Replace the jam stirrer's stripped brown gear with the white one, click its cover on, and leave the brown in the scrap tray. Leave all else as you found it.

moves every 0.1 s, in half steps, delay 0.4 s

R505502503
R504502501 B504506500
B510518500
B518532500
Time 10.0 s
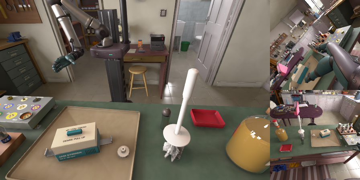C534 R385580435545512411411501455096t515488623i521606624m504606625r487607622l472604602e373492504

B525542501
B527544498
B520539500
B508522501
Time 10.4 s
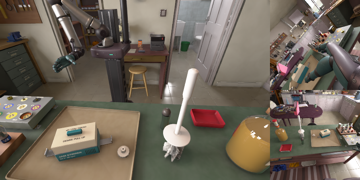C534 R388580432545512411411501455096t515488623i521606624m504606625r487607622l472604602e375492503

hold
hold
hold
hold
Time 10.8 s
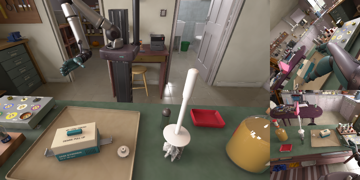C534 R405579418545511411411500455096t515488623i521606624m504606625r487607622l472604602e389493490

hold
hold
hold
hold
